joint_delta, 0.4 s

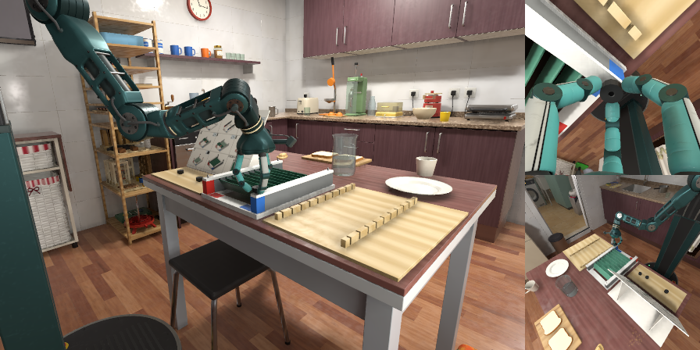R joints 54 28 82 36 -93 118, 408 -347 87, -1 -1 -100, -97 -26 1, 28, tips 0 -23 152, 19 11 152, -19 11 152. Torso joints 695. Base. Camera -54 -935 322, 61 75 -26, 77 -64 -2

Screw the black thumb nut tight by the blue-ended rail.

R507565385549355243482t500502501i501500500m505497500 B500500500
